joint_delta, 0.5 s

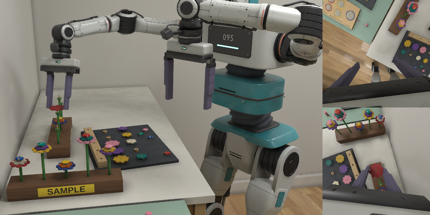R joints 101 40 -109 55 113 -69 -29, 656 -321 185, 24 21 -95, 65 -76 0, 52. L joints 112 33 -96 95 -71 95 -108, 460 138 281, 0 0 -100, 17 -99 0, 128. Torso joints 381. Camera 1198 937 602, -60 -74 -30, -78 62 1

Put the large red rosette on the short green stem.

R492495502487499507495490
